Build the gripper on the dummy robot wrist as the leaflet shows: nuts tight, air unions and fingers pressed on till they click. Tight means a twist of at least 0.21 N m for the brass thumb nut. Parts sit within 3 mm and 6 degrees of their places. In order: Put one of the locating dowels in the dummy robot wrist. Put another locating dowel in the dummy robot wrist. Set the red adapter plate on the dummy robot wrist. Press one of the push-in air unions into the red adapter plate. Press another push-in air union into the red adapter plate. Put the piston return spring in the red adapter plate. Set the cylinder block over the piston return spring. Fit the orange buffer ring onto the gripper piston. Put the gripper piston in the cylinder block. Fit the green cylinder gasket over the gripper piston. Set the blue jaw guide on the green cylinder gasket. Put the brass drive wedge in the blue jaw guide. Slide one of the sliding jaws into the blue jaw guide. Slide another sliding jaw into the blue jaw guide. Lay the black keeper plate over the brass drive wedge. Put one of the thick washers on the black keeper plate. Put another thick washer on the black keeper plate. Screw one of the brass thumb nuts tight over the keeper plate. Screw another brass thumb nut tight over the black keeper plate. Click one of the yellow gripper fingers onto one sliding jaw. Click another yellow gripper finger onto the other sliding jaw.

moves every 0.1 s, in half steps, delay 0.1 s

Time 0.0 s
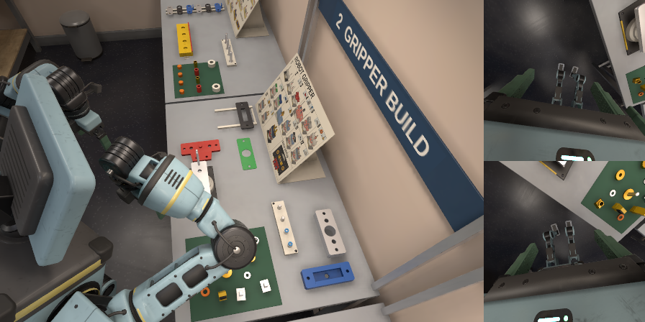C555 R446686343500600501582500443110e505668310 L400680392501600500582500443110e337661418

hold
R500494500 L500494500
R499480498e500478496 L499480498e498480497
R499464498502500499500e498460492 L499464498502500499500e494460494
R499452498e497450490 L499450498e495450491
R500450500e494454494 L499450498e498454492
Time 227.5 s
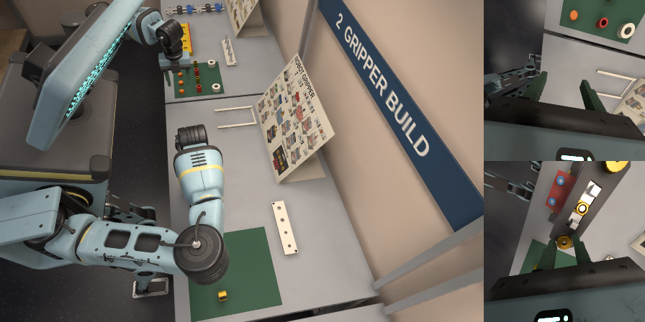C555 R479705373501600500555499584032e491647297 L449702485501600500598499517064e380658520

R500500500500388500500
R500500500500388500500
R500502500500386500500
R500500500500388500500
R500500500498388501500e501504502
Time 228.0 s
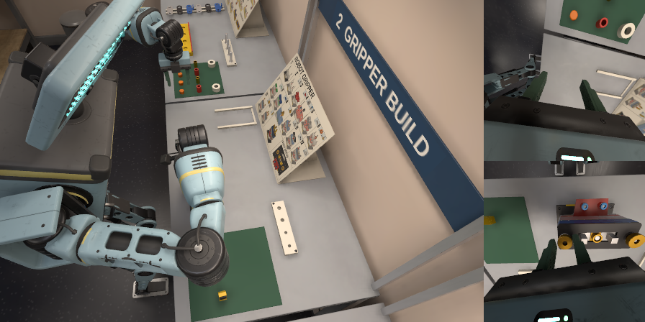C555 R479705373501600500454500589032e491650297 L449702485501600500598499517064e380657520

R500500500498388501500
R500500500500388500500
R500500500500388500500
R500500500500388500500e500504500
R498500501500388500500
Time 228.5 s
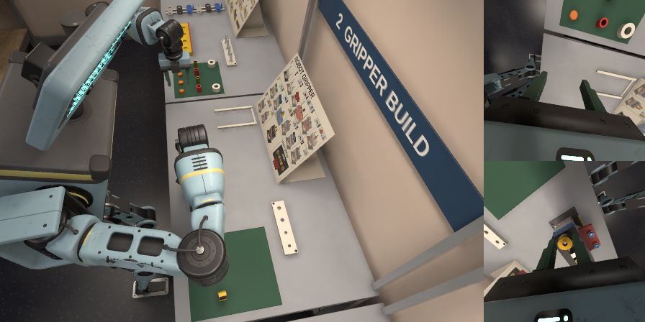C555 R479705373501600500400501504032e491653297 L449702485501600500599499517064e380657520

R500500500500388500500
R500500500498386501500
R500500500498386501500
R500500500500388500500e500502500
R500500500500388500500
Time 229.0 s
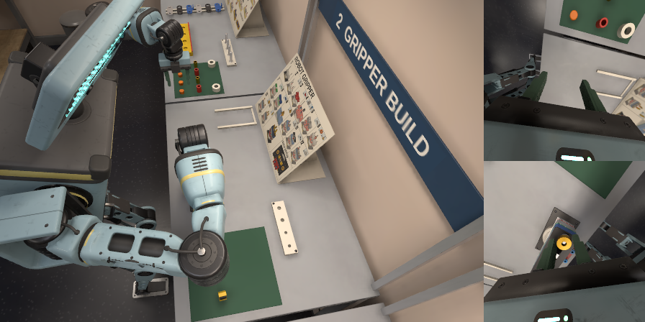C555 R479705373501600500448500415032e491655297 L449702485501600500598499517064e380657520

R500500500500388500500
R500500500498388501500
R500500500498388501500
R500500500498388501500e500502500
R500500500500388500500
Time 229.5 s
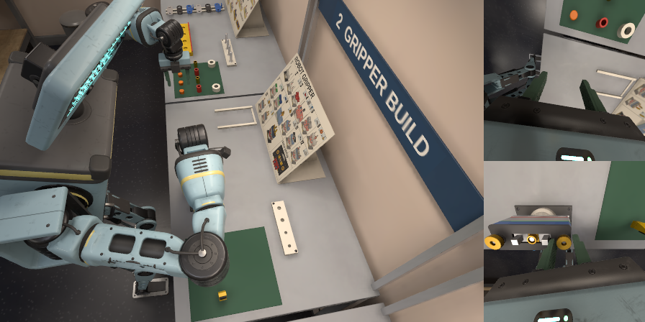C555 R479705373501600500548500413032e491656297 L449702485501600500599499517064e380657520

R500500500500388500500
R500502500500394500500
R501500502500434500500
R500500500500476500468
hold
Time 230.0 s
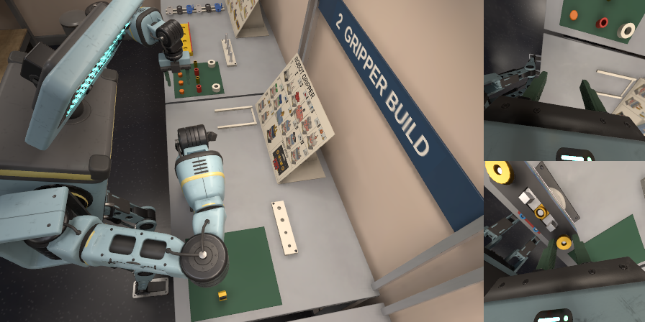C555 R479705373501600501597499476030e491658297 L449702485501600500598499517064e380657520

hold
hold
R500500500500510500500
R500500500500548500500e501492502
R500500500500588500500
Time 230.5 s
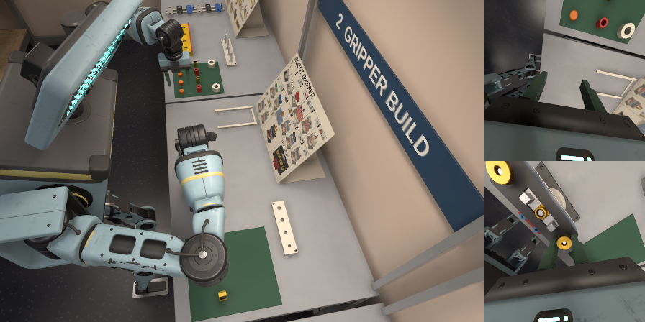C555 R479705373501600501595499469027e491658297 L449702485501600500599499517064e380657520

R500500500500608500500
R502500499500612500500
R502500499500612500500e499490498
R502500499500612500500
R502500499500614500500
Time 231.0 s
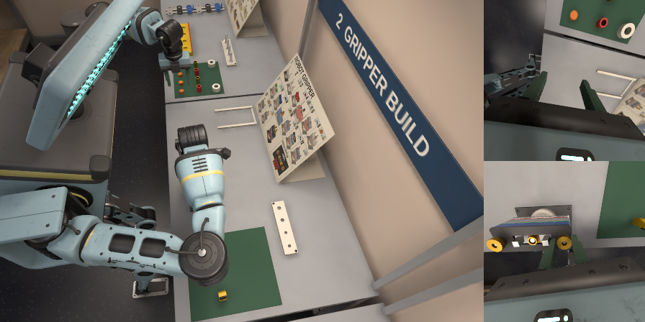C555 R479705373501600500525500403027e491656297 L449702485501600500598499517064e380658520

R502500499500614500500
R502500499502612499500e499490498
R502500499502612499500
R502500499500614500500
R502500499500614500500
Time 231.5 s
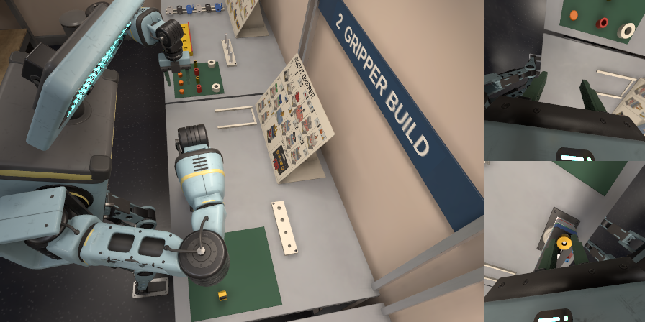C555 R479705373500600500428500431027e491654297 L449702485501600500598499517064e380658520

R502500499501612497500e499488498
R502500499499612498500
R502500499499612498500
R502500499500612500500
R501500497502612499500e497488499
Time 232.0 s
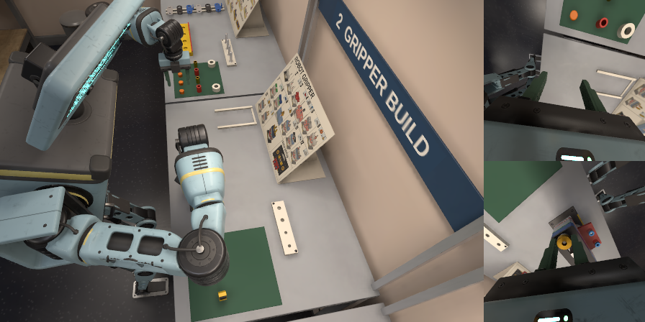C555 R479705373500600500404500529027e491652297 L449702485501600500598499517064e380658520

R501500497501614497500
R501502497499614498500
R502502499500614500500
R502502499500614500500e498486501
R501502497500614500500
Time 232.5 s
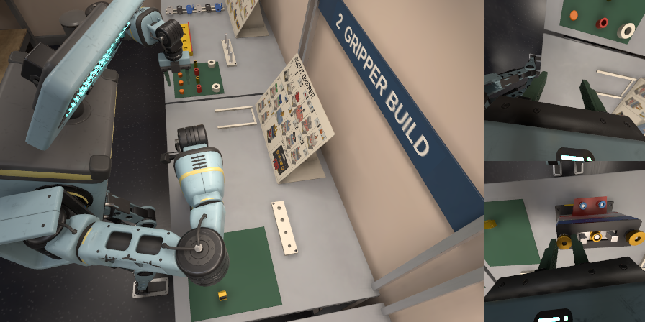C555 R479705373501600501478499598027e491651297 L449702485501600500598499517064e380657520

R501502497500614500500
R501502497500606500500
R499500498498568501500
R499500498498526501500
hold
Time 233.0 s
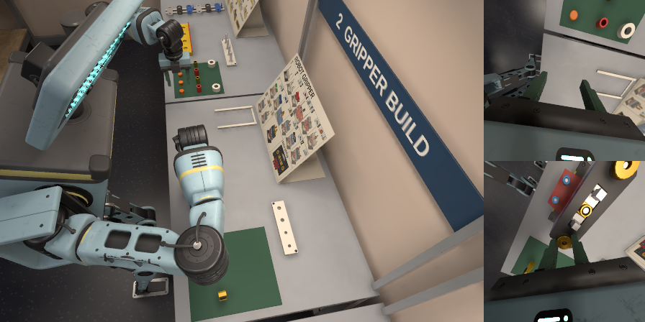C555 R479705373501600500555499583027e491648297 L449702485501600500598499517064e380657520

R500500500500504500500
hold
hold
R500500500500518500500
R500500500500532500500
R500500500500540500500e499490498
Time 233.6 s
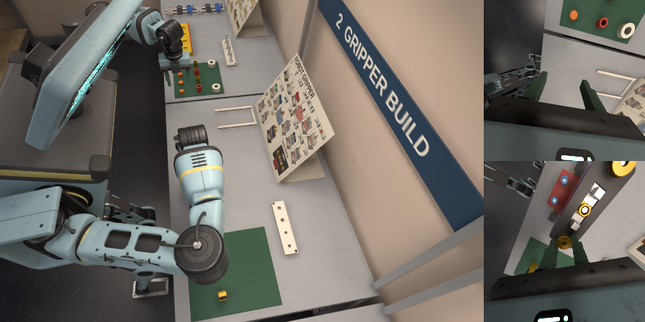C555 R479705373501600500560499580027e491648297 L449702485501600500599499517064e380657520

R500500500500540500500
R500500500500538500500
R500500500500536500500
R502500499500524500500
hold
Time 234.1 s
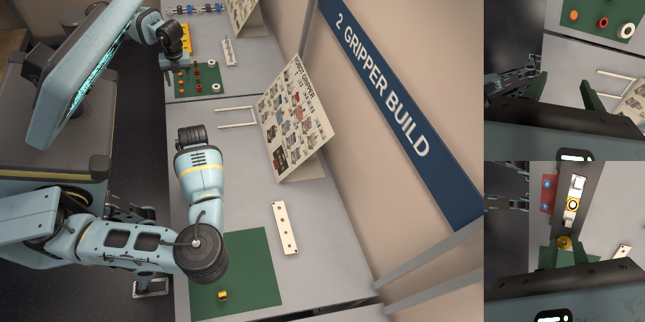C555 R479705373501600500583499556027e491647297 L449702485501600500598499517064e380657520

R500500500
hold
R500500500500502500514
R500500500500502500506
hold
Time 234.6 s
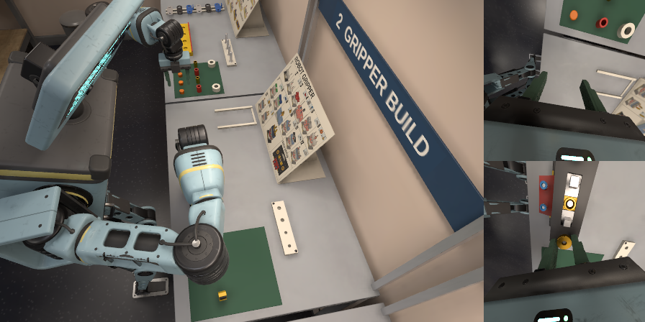C555 R479705373501600500585499552034e491647297 L449702485501600500598499517064e380657520

hold
hold
hold
R501482497500498500500
R501464490500494500504
R506464459500478500500
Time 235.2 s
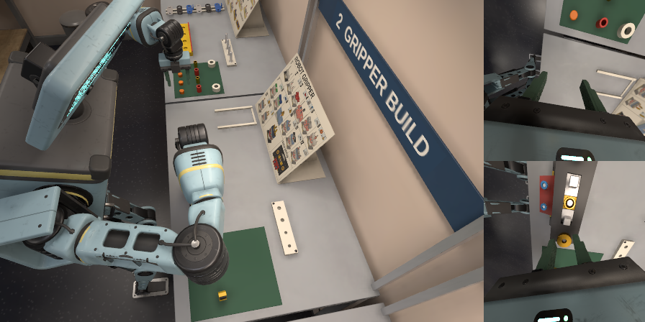C555 R479703372501600500585499553034e490646297 L449702485501600500598499517064e380657520

R511478424500460500500
R514502397500448500500
R515524387501442502500
R515540384498440501500e446530388
R513550388498442501500
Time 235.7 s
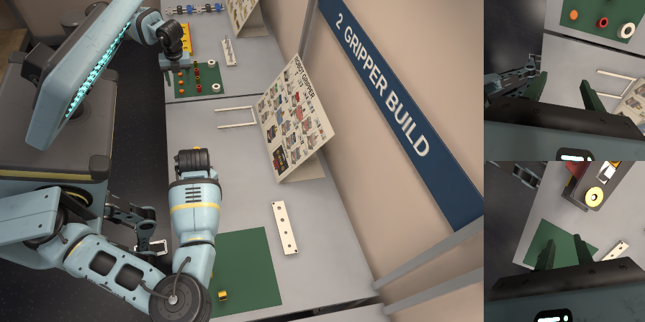C555 R482702349500600501555499583036e483648274 L449702485501600500598499517064e380657520

R512552391500442500500
R515554391500442500500
R514552397500444500500
R511548408498450501500
R509538432500464500500
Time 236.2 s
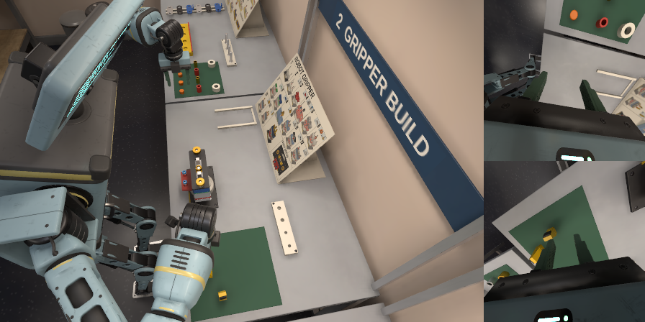C555 R486717319500600501506499600036e463658248 L449702485501600500599499517064e380657520

R507530456500476500500
R504516479499488498500
hold
R500500500
hold
R500504500
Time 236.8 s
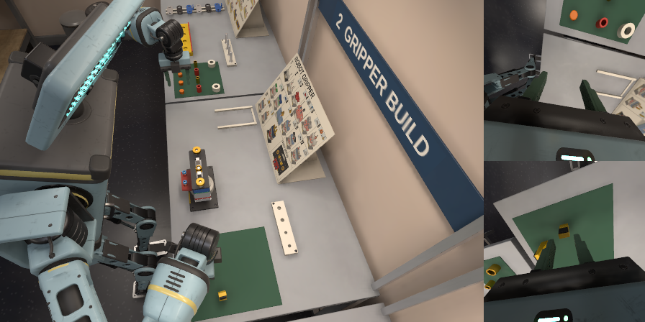C555 R487722311501600500491500600036e454660242 L449702485501600500598499517064e380657520

R500518500
R498532501
R498538501
R500540500e505508504
R500538500e505506504
